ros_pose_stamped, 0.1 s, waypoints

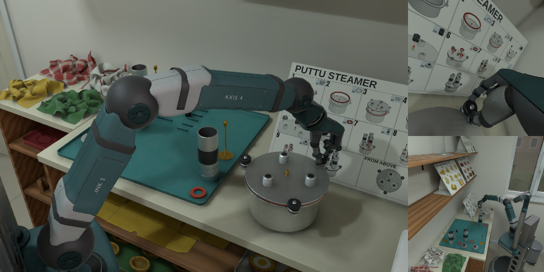R 700 -28 132, 0 0 -100, 100 -6 0, 9, tips 6 30 125, 22 62 125, 7 44 69. Base. Camera 60 -690 781, 35 75 -56, 90 -43 -2
pose: {position: {x: 0.7000, y: -0.0279, z: 0.1316}, orientation: {x: 0.730, y: 0.684, z: 0.000, w: 0.001}}
gripper: {position: 0.0086}
thumb: {thumb_x: 0.0064, thumb_y: 0.0297, thumb_z: 0.1250}
index: {index_x: 0.0220, index_y: 0.0621, index_z: 0.1252}
middle: {middle_x: 0.0069, middle_y: 0.0445, middle_z: 0.0694}
base: {forward: 0.0000, left: 0.0000, turn_left: 0.000}

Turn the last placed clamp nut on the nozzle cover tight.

pose: {position: {x: 0.7002, y: -0.0280, z: 0.1311}, orientation: {x: 0.730, y: 0.683, z: -0.001, w: 0.001}}
gripper: {position: 0.0000}
thumb: {thumb_x: 0.0199, thumb_y: 0.0458, thumb_z: 0.1197}
index: {index_x: 0.0180, index_y: 0.0481, index_z: 0.1192}
middle: {middle_x: 0.0069, middle_y: 0.0445, middle_z: 0.0686}
base: {forward: -0.0001, left: 0.0000, turn_left: 0.000}
